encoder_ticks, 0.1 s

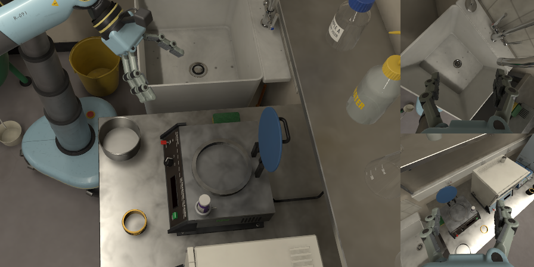R joints 22 117 122 78 -73 -113, 425 -524 629, 64 -44 -63, -56 -83 2, 104. L joints 30 0 90 0 -96 -136, 601 241 207, 41 0 -91, 64 -71 28, 104. Torso joints 665. Camera 390 -1029 1378, 11 44 -89, 99 -11 6
2300,3384,3431,2937,1218,757,104,2388,2048,3073,2047,958,505,104,665

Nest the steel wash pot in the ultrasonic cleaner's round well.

2300,3377,3433,2930,1212,758,104,2387,2048,3069,2048,964,505,104,691
